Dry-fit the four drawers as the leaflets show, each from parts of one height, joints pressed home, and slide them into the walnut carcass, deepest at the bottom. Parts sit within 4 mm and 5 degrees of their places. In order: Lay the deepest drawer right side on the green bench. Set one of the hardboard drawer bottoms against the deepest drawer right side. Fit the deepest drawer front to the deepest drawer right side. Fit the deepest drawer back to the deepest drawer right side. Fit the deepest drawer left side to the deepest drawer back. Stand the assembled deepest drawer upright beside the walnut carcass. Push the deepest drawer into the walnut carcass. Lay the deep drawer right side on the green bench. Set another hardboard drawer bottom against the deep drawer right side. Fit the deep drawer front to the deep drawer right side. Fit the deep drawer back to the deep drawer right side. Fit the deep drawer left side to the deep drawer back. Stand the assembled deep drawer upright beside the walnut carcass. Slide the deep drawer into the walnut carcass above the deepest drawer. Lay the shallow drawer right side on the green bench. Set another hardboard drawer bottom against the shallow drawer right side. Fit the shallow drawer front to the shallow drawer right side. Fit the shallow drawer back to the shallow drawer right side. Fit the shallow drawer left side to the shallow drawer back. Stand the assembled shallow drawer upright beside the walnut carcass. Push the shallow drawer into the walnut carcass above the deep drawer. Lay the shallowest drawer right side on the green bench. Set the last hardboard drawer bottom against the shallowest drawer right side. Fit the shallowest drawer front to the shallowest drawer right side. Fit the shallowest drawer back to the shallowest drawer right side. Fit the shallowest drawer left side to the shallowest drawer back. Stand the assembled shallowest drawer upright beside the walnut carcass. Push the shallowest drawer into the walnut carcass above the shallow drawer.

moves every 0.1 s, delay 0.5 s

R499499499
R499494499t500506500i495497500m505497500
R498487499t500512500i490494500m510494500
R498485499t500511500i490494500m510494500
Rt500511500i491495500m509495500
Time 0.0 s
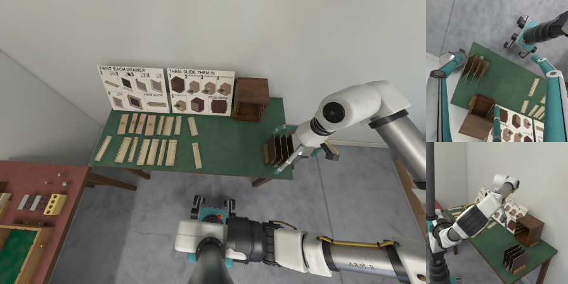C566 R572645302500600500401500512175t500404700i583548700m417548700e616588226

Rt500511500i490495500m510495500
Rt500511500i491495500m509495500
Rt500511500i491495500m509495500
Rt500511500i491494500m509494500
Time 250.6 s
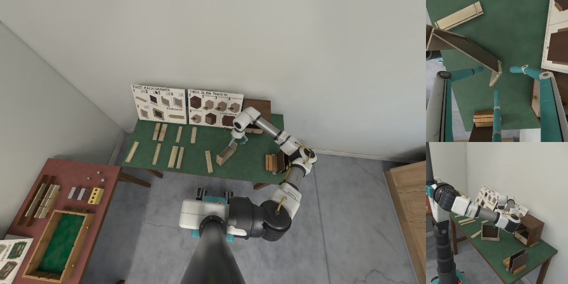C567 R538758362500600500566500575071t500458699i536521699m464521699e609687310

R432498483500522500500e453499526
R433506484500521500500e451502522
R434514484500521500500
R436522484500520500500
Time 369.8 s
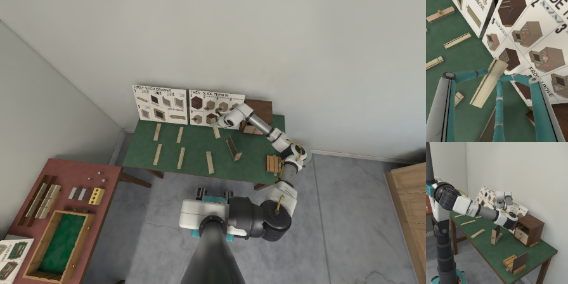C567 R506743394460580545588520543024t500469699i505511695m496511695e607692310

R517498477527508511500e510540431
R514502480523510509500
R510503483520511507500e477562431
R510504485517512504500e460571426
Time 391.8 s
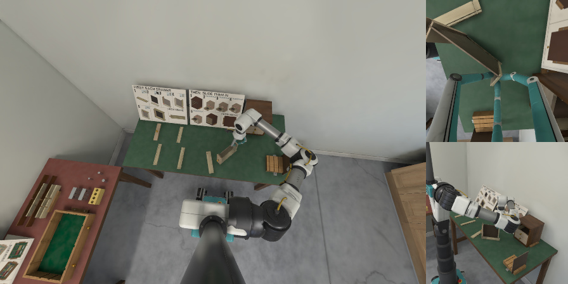C567 R541762361500600500566499575029t500477698i515512699m483511699e611690307

hold
R499494499
R499485499
R494477497501502501500e502496500
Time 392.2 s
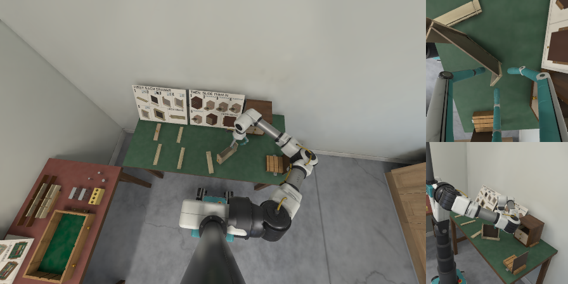C567 R541762361500600500566499575060t500463699i531518700m469518699e611690307

R485474492501506501500
R473473485500511501500
R462471479500516500500
R456465476500518500500
R458457477500518500500e481481523
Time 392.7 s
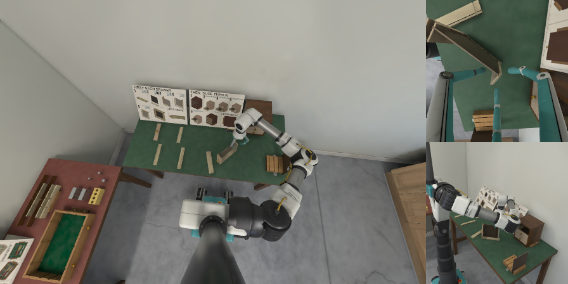C567 R541759361500600501566499575060t500463699i531518700m469518699e611689307

R461451478499517500500e484464526
R465448480499516500500e485452527
R463455478499516500500e482456525
R459468476499518500500e477464523
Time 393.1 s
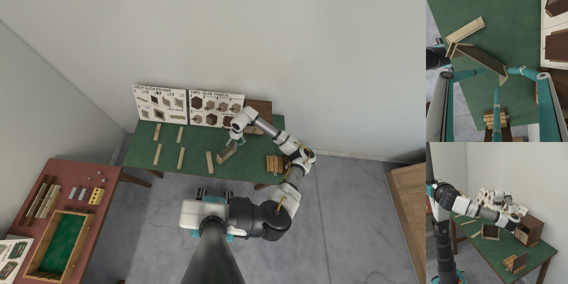C567 R530749356499600501577500564060t500463699i531518700m469518699e607688312

R459493476499518500500e474480519
R464521480499515500500e478501512
R472544484499512500500
R479557488499509500500
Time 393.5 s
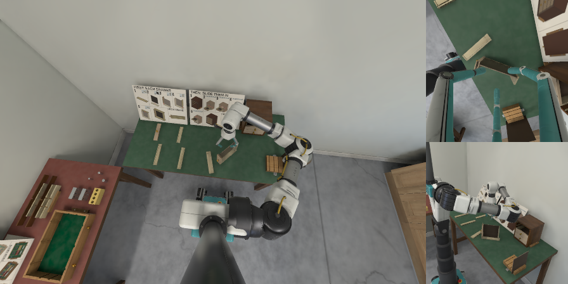C567 R518733349500600501588500548060t500463699i531518700m469518699e601675321

R483561490500507501500
R485562491500506501500
R487563491500505501500
R488563493500505500500
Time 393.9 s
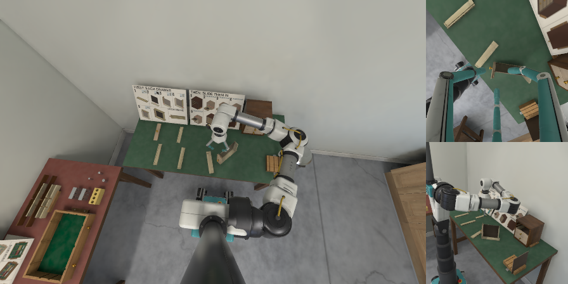C567 R506736342500600500595500531060t500463699i531518700m469518699e593673326

R489562493501505500500
R489560494501504500500
R491554494501503500500
R492547495501503500500
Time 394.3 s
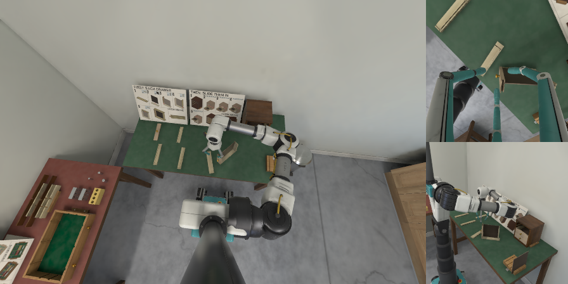C567 R501757339500600499597500523060t500463699i531518700m469518699e588684325

R494534496
R496519498
hold
hold
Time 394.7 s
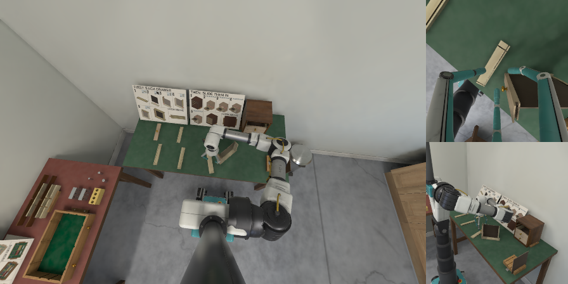C567 R498778337500600499598500518060t500463699i531518700m469518699e584695323

hold
R499507499
R498515499500501500500
R498519499
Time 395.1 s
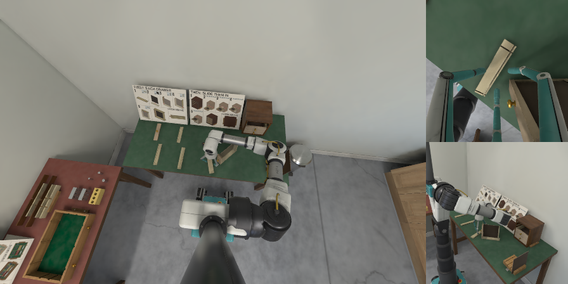C567 R496787336500600500599500516060t500463699i531518700m469518699e582699321

R498518500
R498511499
hold
R499501499
hold
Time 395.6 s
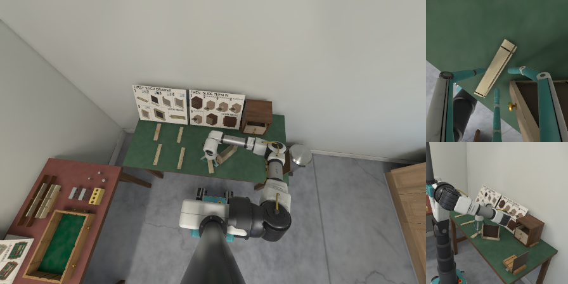C567 R496790336500600500599500516060t500463699i531518700m469518699e582701320

hold
hold
Rt500504500i495497500m504498500
hold
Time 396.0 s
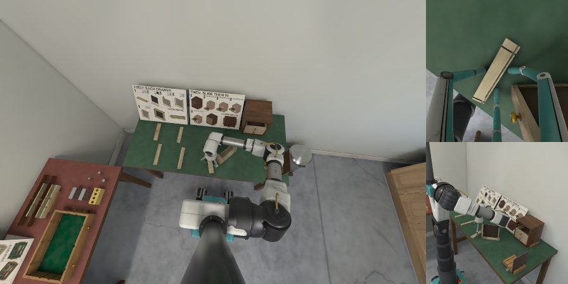C567 R496794336500600500599500515060t500463699i531518700m469518699e581702320

Rt500504500m504498500
Rt500504500i495497500m504498500
Rt500504500i495497500m504498500
Rt500499500i495497500m504497500
Rt500499500i495496500m500499500
Rt500501500i499499500m500499500
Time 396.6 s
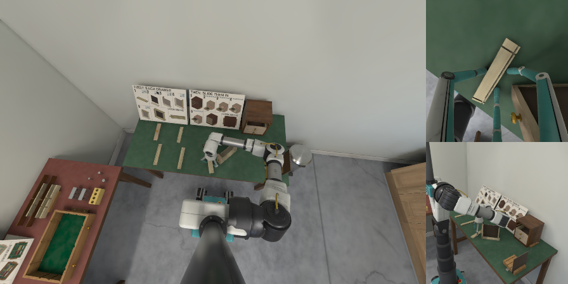C567 R496794336500600500599500515052t500467699i527516700m472516699e581702320

Rt500510498i493495497m509495497
Rt500518496i484490494m519489494
Rt500522494i478485491m523486492
Rt500522494i485485494m513486495
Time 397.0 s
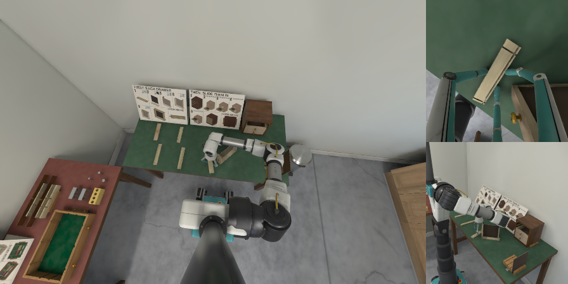C567 R496794336500600500599500515046t500467699i523514700m476514700e581702320

R499495499t500523494i494484496m504485497
R499487500t500522494i490486495m509487495
R499476500m509487495
R499465500
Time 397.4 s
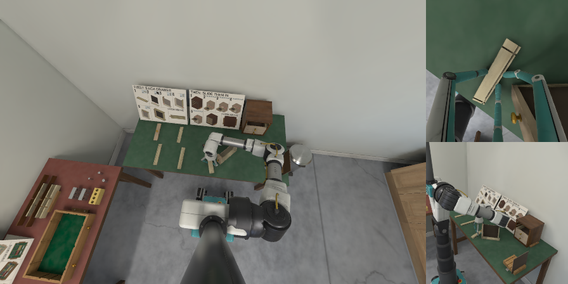C567 R496794336500600500599500515029t500469699i510513696m490513696e581702320

R499455499i494486496m506487496
R499446499
R499441499
R499439499
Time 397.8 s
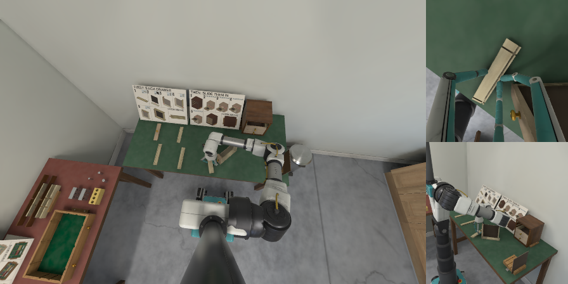C567 R496791336500600500599500515026t500469699i505512695m494512695e582701320

R499439499
R499440499i495485496m506486496
R499446499
R499455498
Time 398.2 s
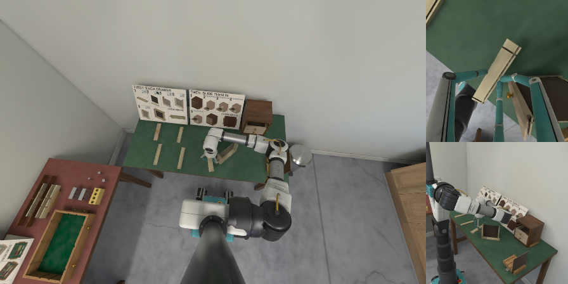C567 R496774336500600501599500515026t500469699i505512695m494512695e584694324

R499469499
R499483499i495484496m505485496
hold
hold
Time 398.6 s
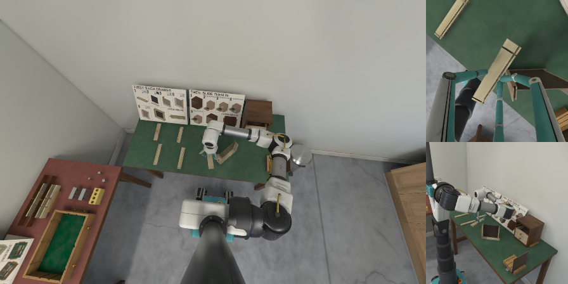C567 R496755336500600501599500515025t500469699i505512695m494512695e584684327

hold
Ri496483496
hold
hold
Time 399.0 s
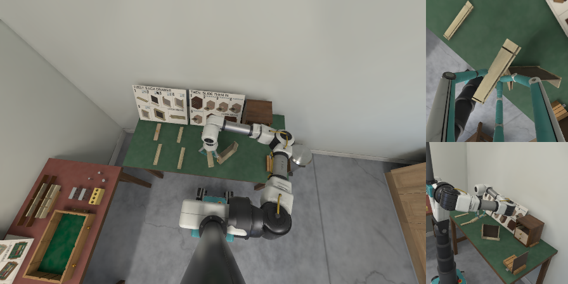C567 R496747336500600500599500515025t500469699i505512695m494512695e584680328

R498500499
hold
Ri496483496m504485496
hold
hold
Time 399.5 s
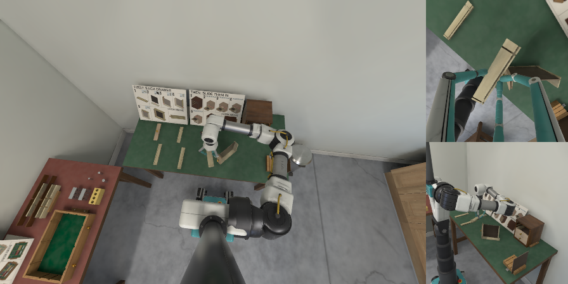C567 R496747336500600500599500515025t500468699i505511695m494511695e584680328

B500496500
B500483500
Ri497483496m504485497 B500469499
R506499498500500501500 B499460499
B499462499
B500475500
hold
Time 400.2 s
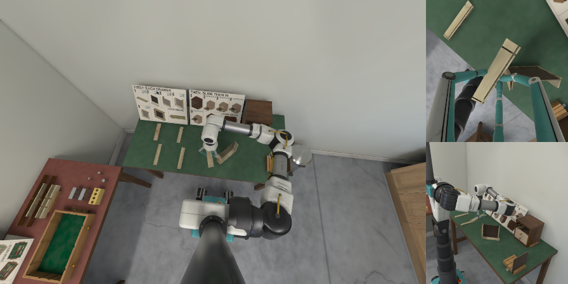C567 R497747336500600500599500515025t500468699i505511695m494511695e587680328

Ri497483496m502485496
hold
hold
hold
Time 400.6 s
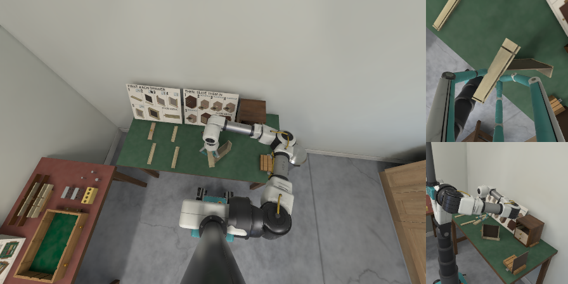C567 R497747336499600500599501515025t500468699i505511695m494511695e586681328

hold
Ri498483496m502485497
hold
hold
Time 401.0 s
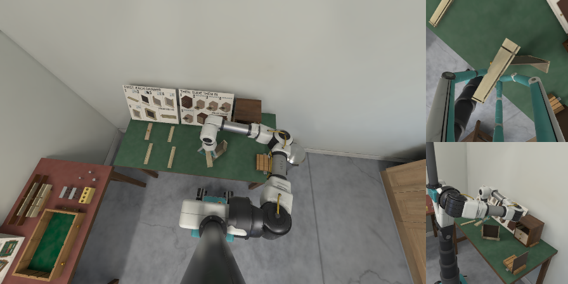C567 R493747336500600500599500516025t500467699i505511695m494510695e580681329

hold
hold
Rt500524494i499482497m501485497
hold
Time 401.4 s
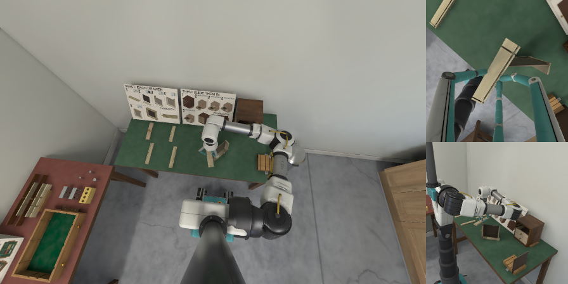C567 R496747336500600500599500515025t500467699i505510695m494510695e585681328

R500498500500495500500
R502497504500483500500
R505495507499469500500
R507494511499457500500
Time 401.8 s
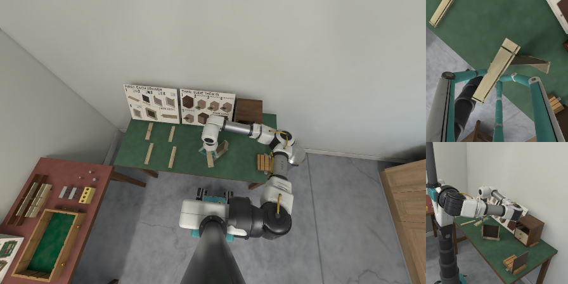C567 R496747336500600500599500515025t500467699i505510695m494510695e584681328

R509493513498450500500
R509494514498446500500
R509496514498444501500
R510499514498444501500
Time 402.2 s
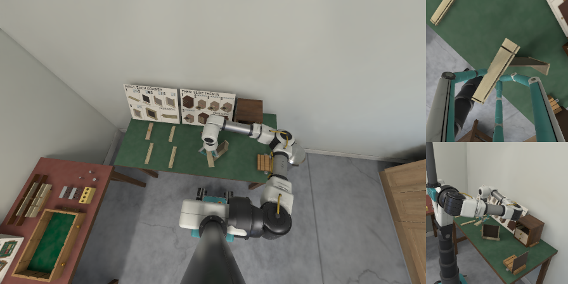C567 R496747337500600500597500526025t500467699i505510696m494510695e585679328

R510502514498444501500
R510505515498444502500i500482497m500484498
R509507514498444502500
R509509514498444502500
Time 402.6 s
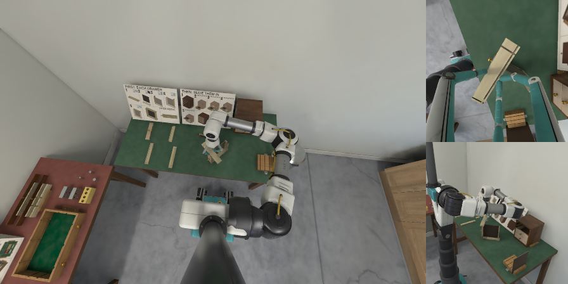C567 R500745341500600498567502575025t500467699i505510696m494510695e587675328

R509509513499449502500
R507509511499457502500
R505507507499469501500
R502503504499482501500
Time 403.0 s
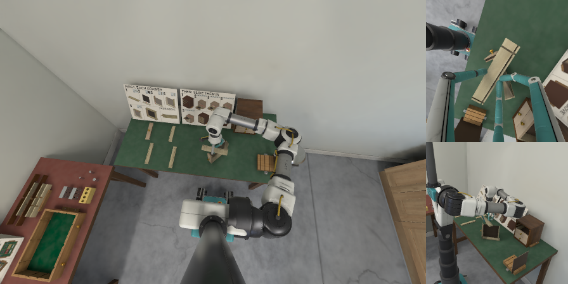C567 R503746346501600495507505600025t500467699i506510696m494510696e589673328

R500500501500492500500
hold
R499499499
hold
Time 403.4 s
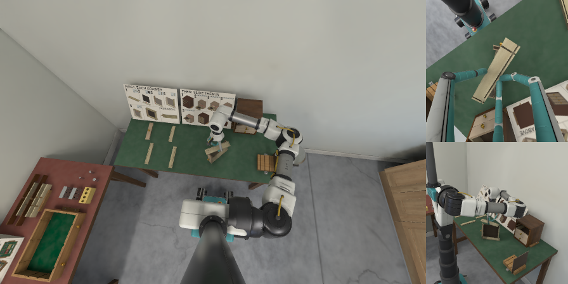C567 R507749351501600494452506588025t500467699i506510696m494510696e590673328

R499500499
R498505499
R497510498501500499500
R497513498i491488495m508489495
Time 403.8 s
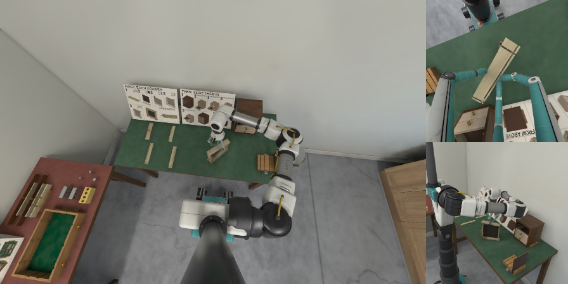C567 R507750352501600494443506582025t500467699i506510696m494510696e590672328

R498513499
R499509499501501500500
hold
R499501499
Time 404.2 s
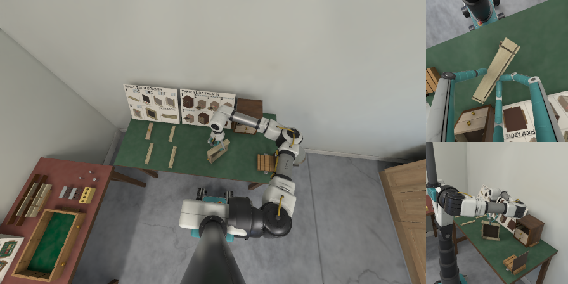C567 R507752352502600494443506582025t500467699i506510696m494510696e589673328

hold
hold
Rt500513498i496492498m504493498
Rt500501500i500499500m500499500
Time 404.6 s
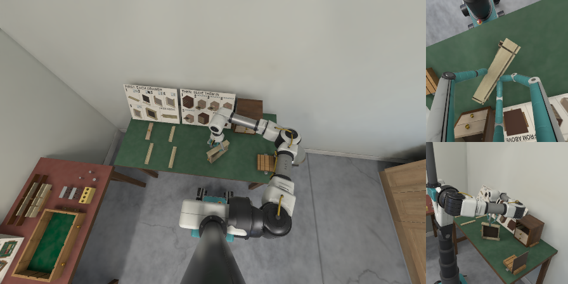C567 R507755351502600495443505582025t500468699i505511696m495511695e589675327

Rt500499500i501500500m499500500
Rt500499500i501501500m499501500
Rt500499500i502501500m498501500
Rt500498500i503501500m497501500
Rt500492500i515504502m486504502
Rt500492500i520506503m481505503
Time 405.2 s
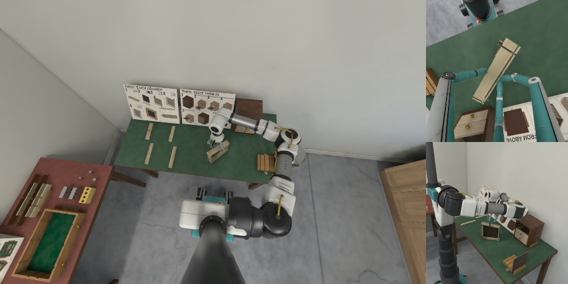C567 R507756352502600495444505582029t500465699i506512696m494512696e589675327

Rt500496500i517504503m483504503
Rt500502500i510502501m490502501
Rt500504500
Rt500504500i503500500m498500500
R499495499t500504500m499500500
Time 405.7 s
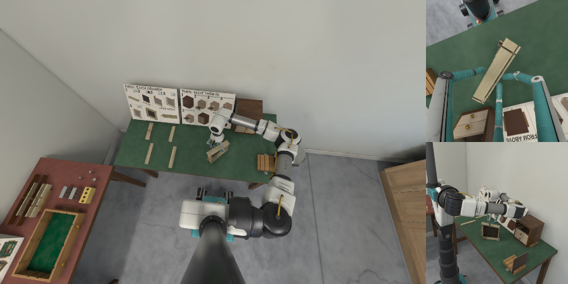C567 R507756352502600495444505582050t500458699i520516698m480516698e589675327

R498486499500499500500
R498477500
R498471500
R499473499
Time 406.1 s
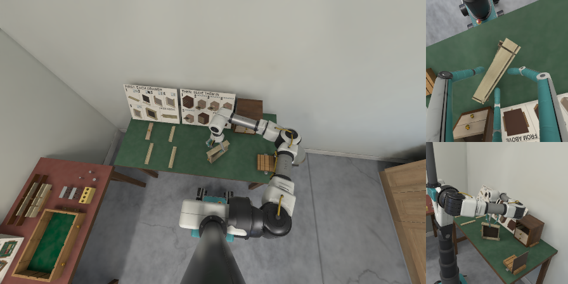C567 R507756352502600495444505582060t500461699i530518699m470518699e589675327

hold
R499491499
hold
hold
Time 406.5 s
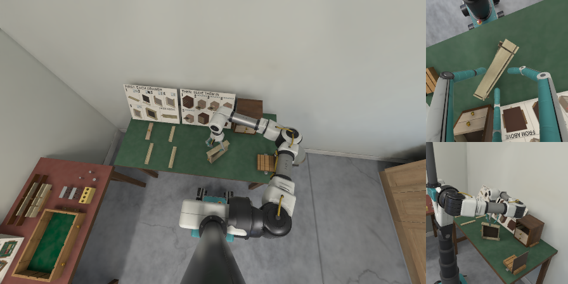C567 R506750352502600495443505582059t500464699i531518699m470518699e589672328

hold
hold
R498500498
R496501497499501501500
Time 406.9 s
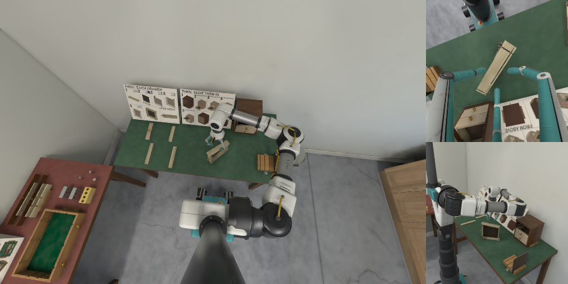C567 R507745352502600495443505582059t500464699i531518699m470518699e590670328

R493502494499502502500
R489502492498504504500e501513497
R485503489496505506500e503518495
R481504486495507508500e503522494
R478505484494508510500e504525492
R475505481492510511500e505529490
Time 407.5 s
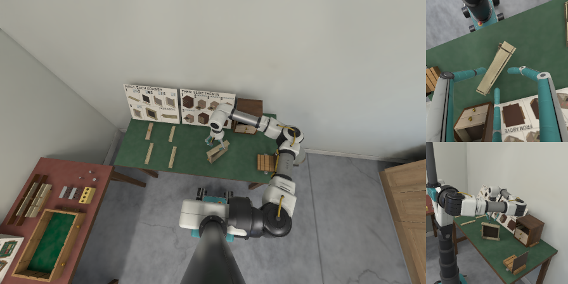C567 R506746351501600494444505582059t500464699i531518699m470518699e589671328

R473504479491511513500e504533488
R470502478489513514500e505537485
R469501477488515515500e504539483
R468499477486517516500e504542479
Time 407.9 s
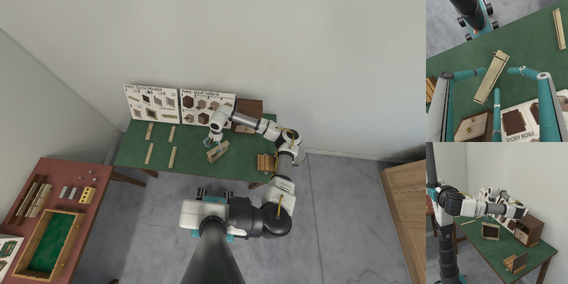C567 R500747347492599490449505586059t500464699i531518699m470518699e590677327

R469497477484518517500e504544476
R470495478483520517500e505546472
R472493480481522517500e504548468
R475491483479523517500e504548464
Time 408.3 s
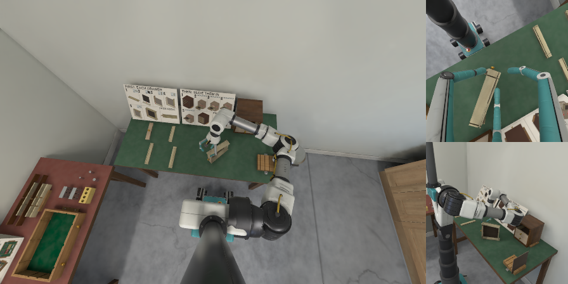C567 R489748339475595480461509592059t500464699i531518699m470518699e590689323

R478490486477524517500e504548459
R483489490476525517500e504547455
R488489493475527517500e504546450
R493489497473528516500e504544446
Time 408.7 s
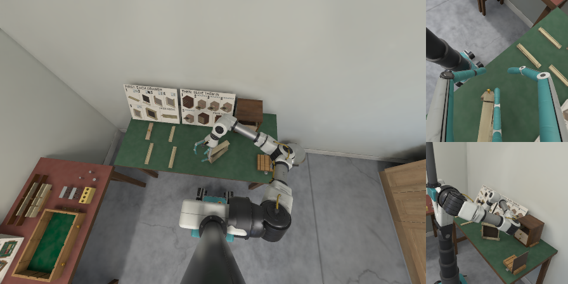C567 R477746331452583471480521596059t500464699i531518699m470518699e591704314

R498490500472528516500e502541443
R502492503472527516500e500538441
R505493504473526517500e497536438
R507493505475524517500e493533437
